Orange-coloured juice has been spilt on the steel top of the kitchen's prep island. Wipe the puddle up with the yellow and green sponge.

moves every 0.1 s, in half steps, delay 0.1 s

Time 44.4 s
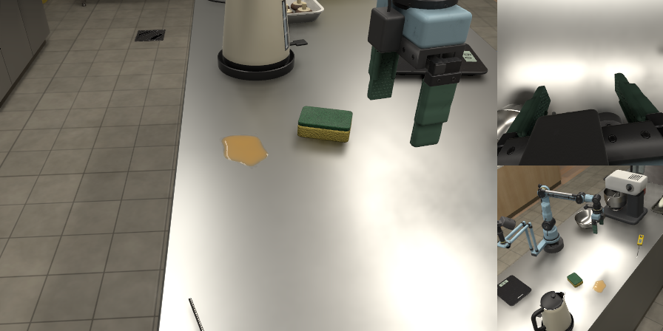C537 R542579369500600500475500597094

hold
R500502507500502500500
R498506518500508500500
R494514541500514500500
R492524565500520500500
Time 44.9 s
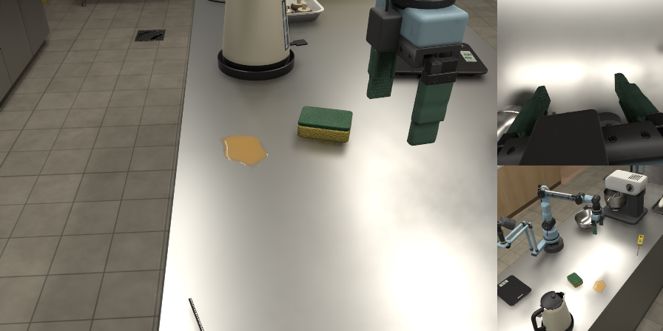C537 R542580372500600500478500598094

R489532589500524500500
R490538603500524500500
R487540610500524500500
R488540611502524499500
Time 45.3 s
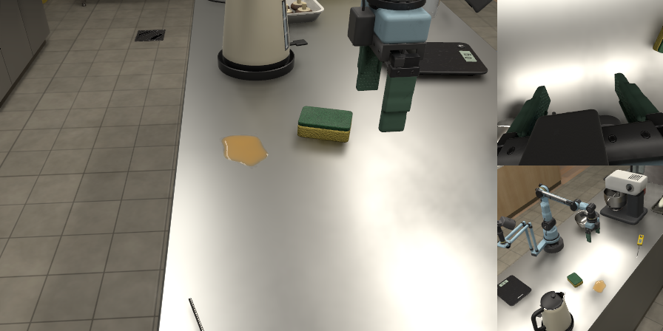C537 R540586389500600499493501600094

R486540612502526499500
R486540612502526499500
R487542610501524502500
R487544610501524502500
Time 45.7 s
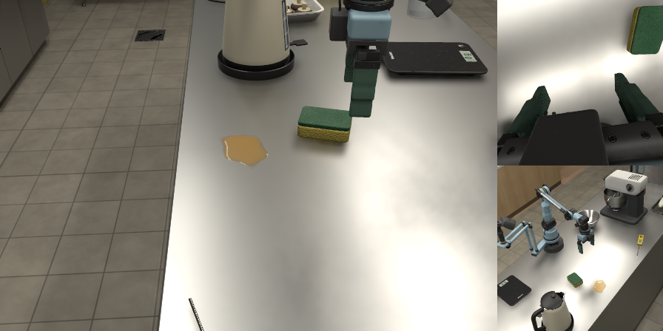C537 R538593408500600499508501600094

R487550610503522500500
R487552607502518499500
R487556600502510499500
R488560594
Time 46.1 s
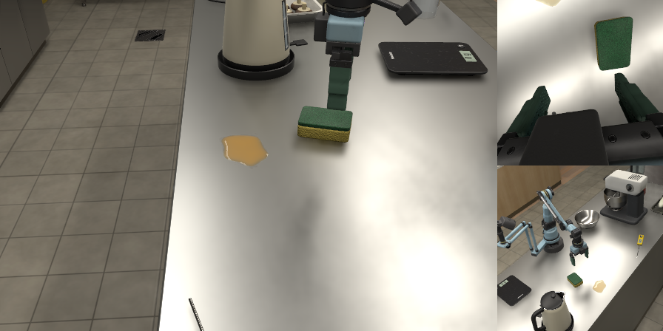C537 R536604431500600500523500597094

R491558580
R493552563
R495540545
R497530527
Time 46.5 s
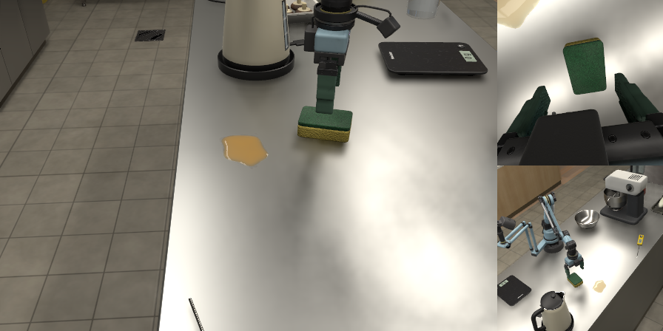C537 R534614445500600500524500597094

R498516514
hold
hold
R500500500
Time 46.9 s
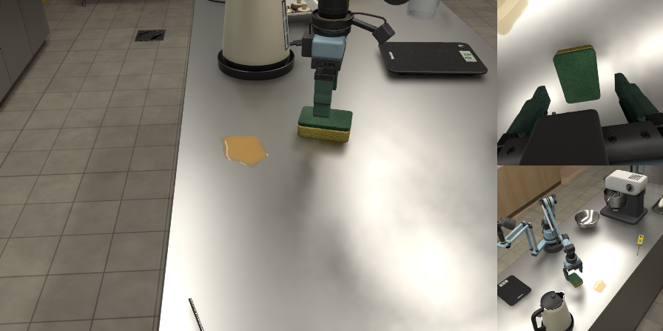C537 R534617448500600500524500597094

hold
R502502499
R502510499
R502520499
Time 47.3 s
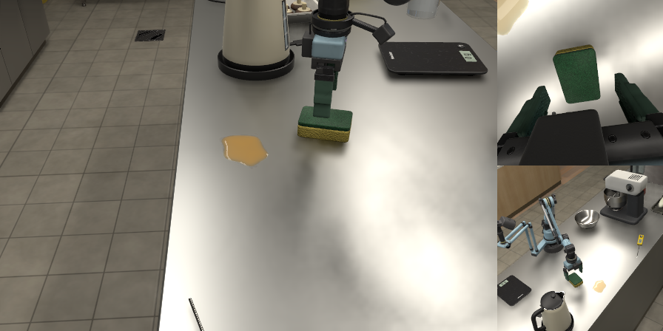C537 R534618448500600500524500597094

R500534497
R502542496500502500500
R503544498
R502538499500500500460
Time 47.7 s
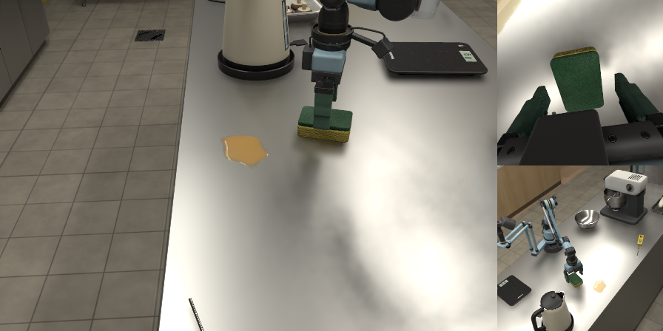C537 R534624448500600500525500597094

R500530500500500500460
R500520500500500500460
R500510500
R500502500500500500468
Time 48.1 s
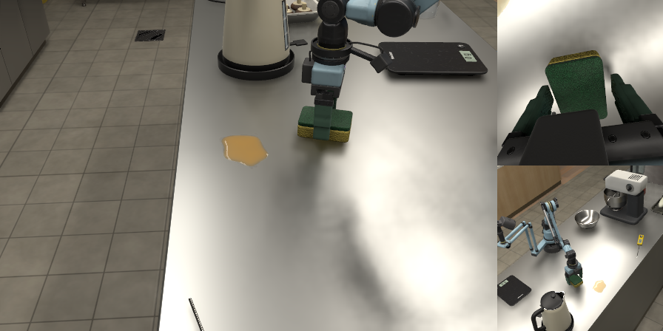C537 R534630448500600500525500597077

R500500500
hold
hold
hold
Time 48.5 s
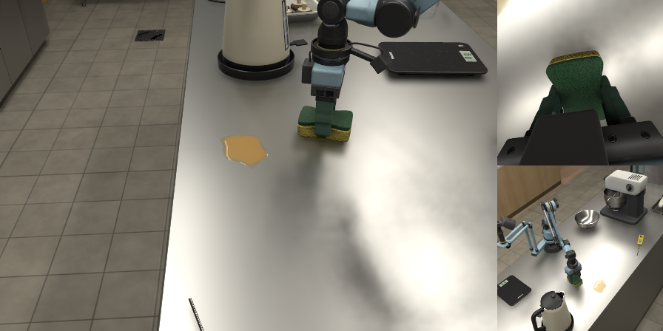C537 R534630448500600500525500597053

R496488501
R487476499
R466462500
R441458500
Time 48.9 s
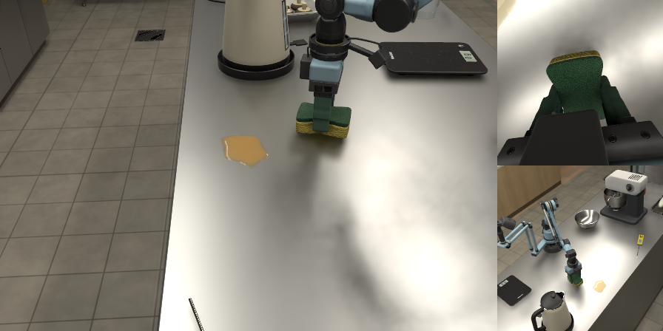C537 R533628448500600500525500597053

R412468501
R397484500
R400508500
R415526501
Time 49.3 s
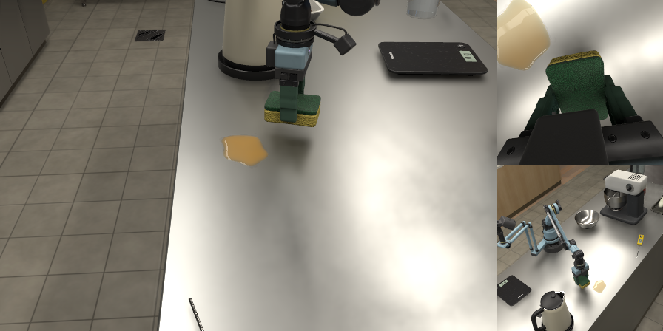C537 R516622448501600500525500597063

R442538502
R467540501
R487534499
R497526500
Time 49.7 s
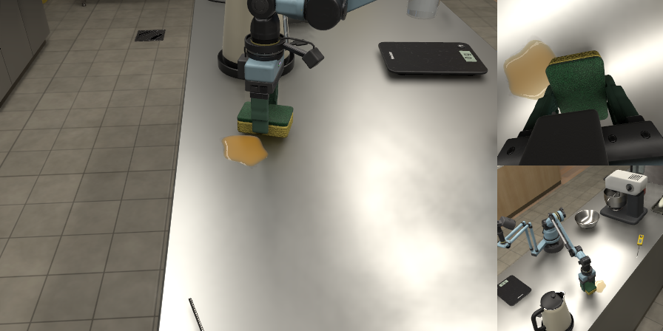C537 R506628448500600500525500597065

R500514500
hold
R500504500
hold
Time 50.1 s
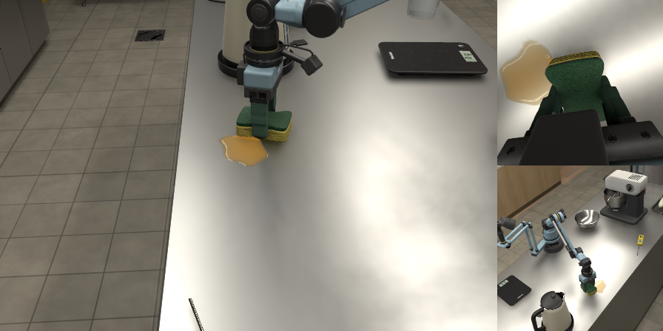C537 R506630448500600500525500597053

hold
R497504490
R493504473
R489504449
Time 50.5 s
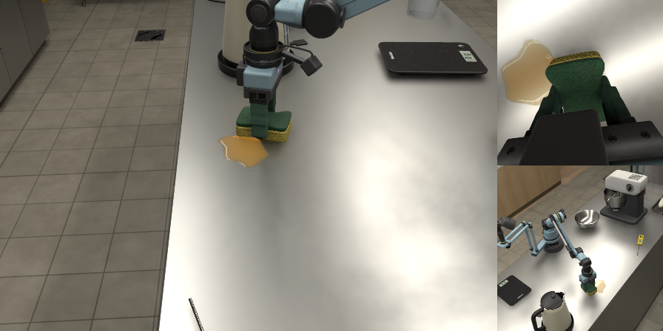C537 R505631447500600500525499597053

R484504433
R482502422
R481502421
R481502421
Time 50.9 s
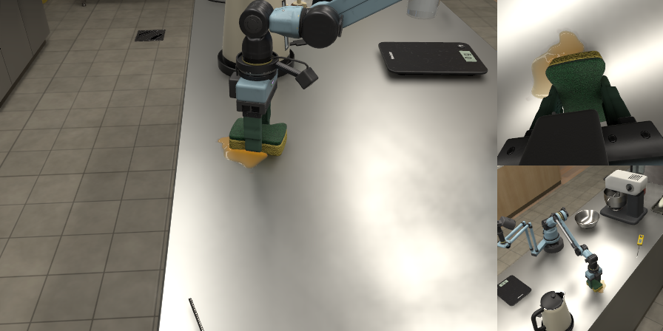C537 R502631435500600501525499597053

R480504423
R472504436
R464502457
R454502484
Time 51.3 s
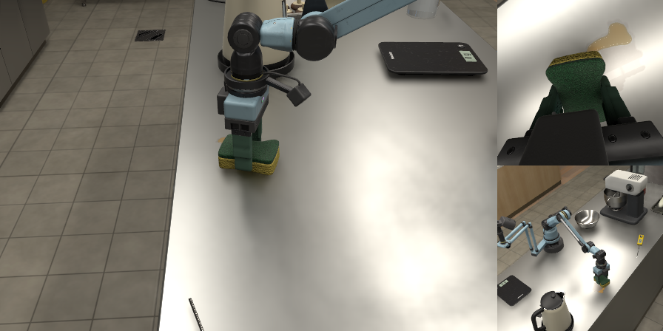C537 R498631422500600501525499597053

R447502505
R458504530
R477504548
R499504564
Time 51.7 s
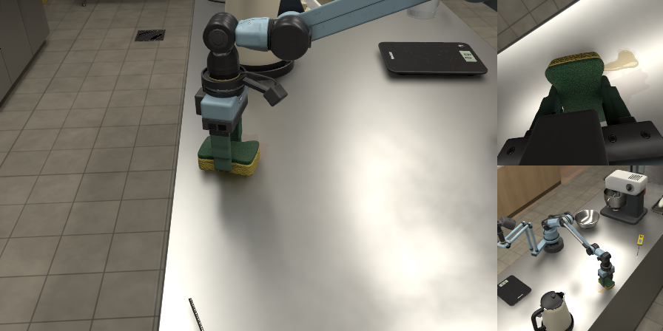C537 R490631423501600500525499597053

R513502577
R519502582
R521502581
R521504581
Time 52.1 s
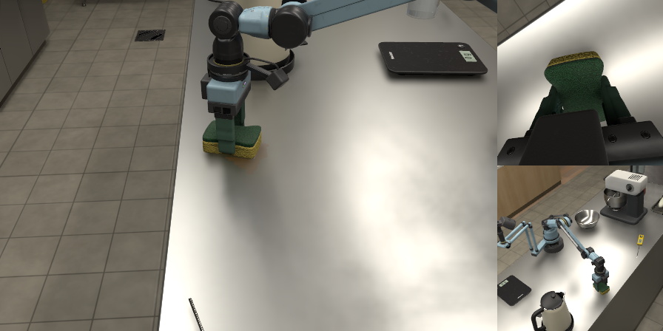C537 R492631437500600500525500597053

R520502577
R516498564
R515490548
R515472536
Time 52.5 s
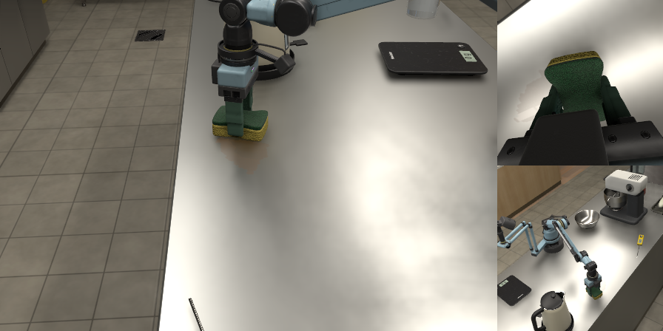C537 R495630450500600500525500597053

R522458528500500500500
R534456527
R546468526
R542480522
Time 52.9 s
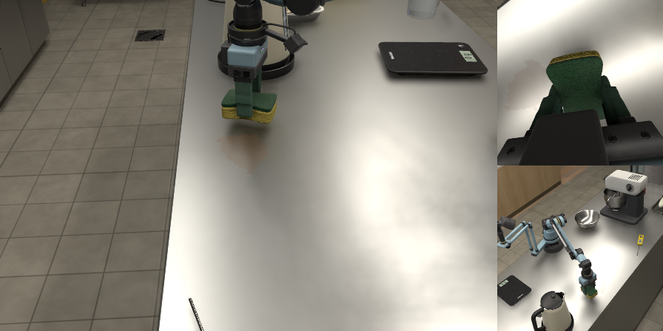C537 R499624455500600500525500597053

R530488515
hold
hold
hold
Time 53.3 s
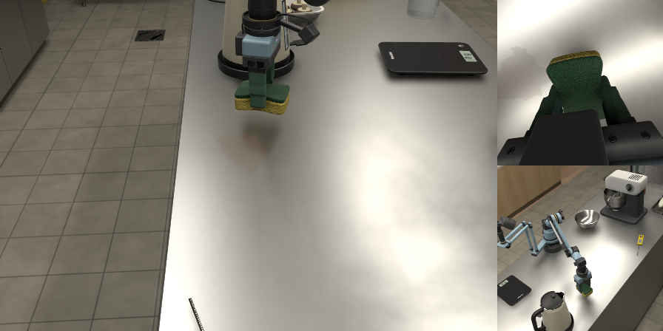C537 R505621458500600500525500597053

R510500497
R524500493
R549502483
R569504476
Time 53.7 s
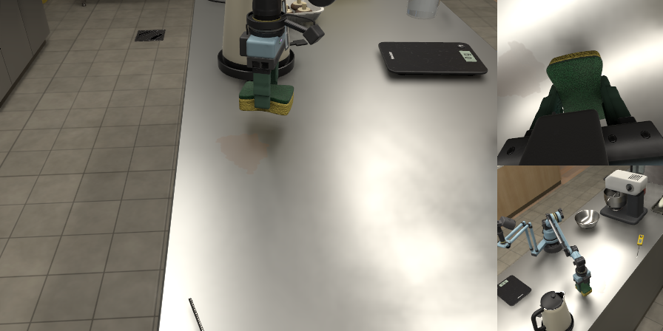C537 R508621457500600500525500597053

R587506468
R596508466
R591514465
R575522471
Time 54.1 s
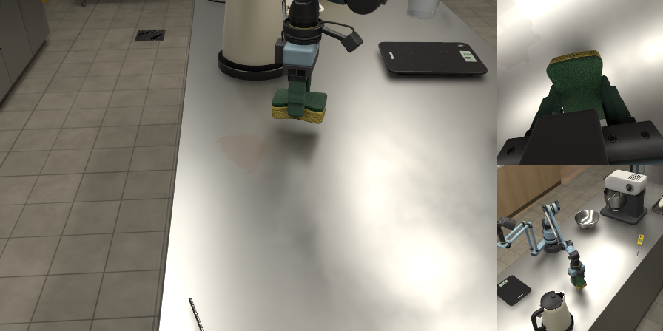C537 R522622452500600500525500597053

R552526480
R534528489
R517526496
R506522498
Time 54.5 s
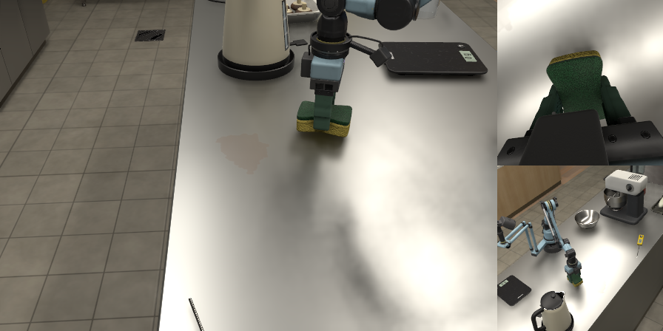C537 R534627448500600500525500597053

R500512500
hold
hold
R500502500500500500540
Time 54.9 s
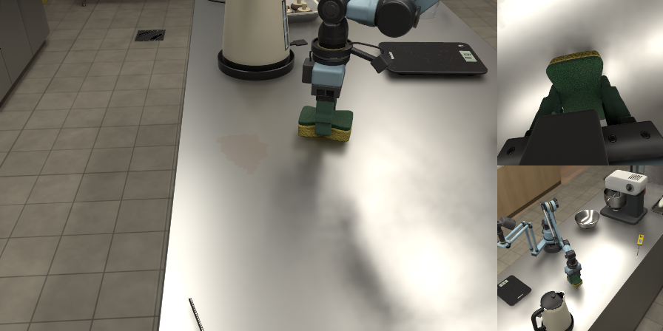C537 R534630448500600500525500597053

R500502500500500500540
R500502500500500500540
R500500500500500500540
R500500500500500500526
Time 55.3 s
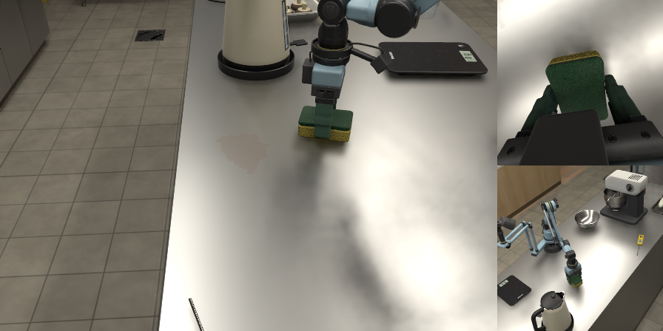C537 R534630448500600500525500597075

hold
R500498500
R500488500
R500476500
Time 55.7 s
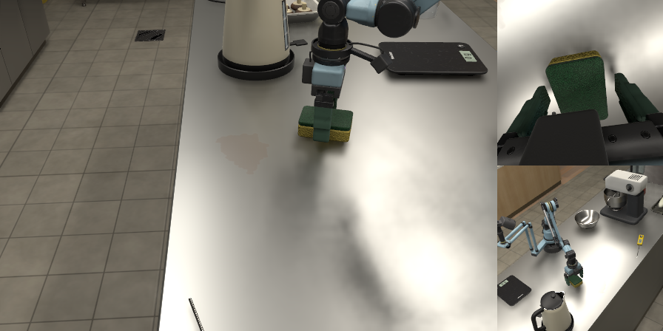C537 R534630448500600500525500597094

R500452500
R500434500
R500426500
R500434500
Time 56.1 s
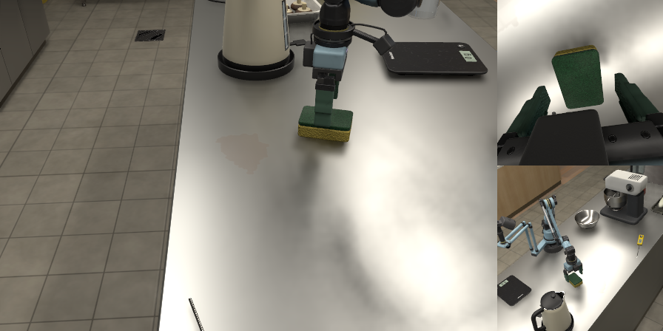C537 R534620448500600500525500597094

R500454500
R500470500
R500486500
hold
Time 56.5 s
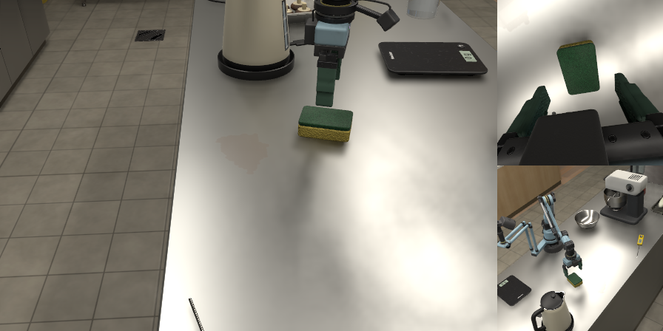C537 R534611448500600500525500597094

hold
hold
hold
hold
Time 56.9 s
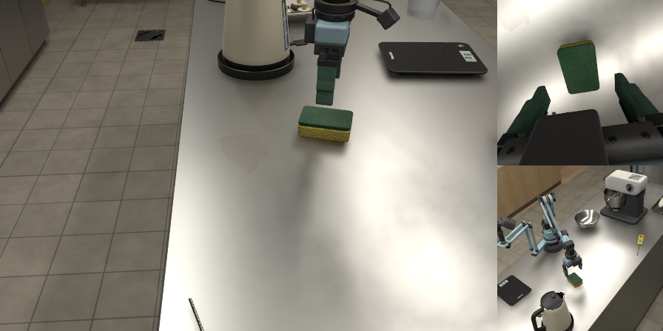C537 R534611448500600500525500597094

hold
hold
hold
hold
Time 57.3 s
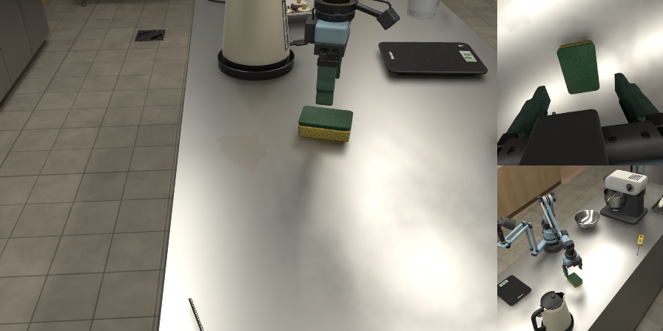C537 R534611448500600500525500597094

hold
hold
hold
hold
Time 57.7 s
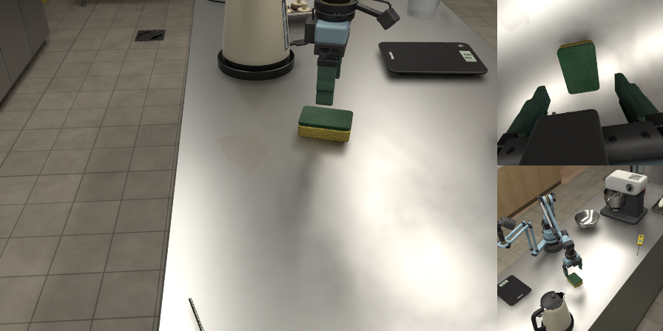C537 R534611448500600500525500597094

hold
hold
hold
hold
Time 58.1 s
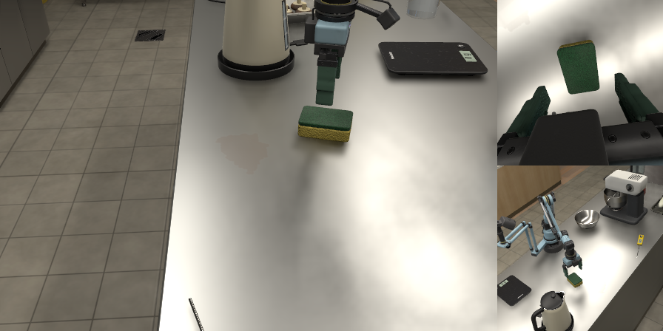C537 R534611448500600500525500597094

done
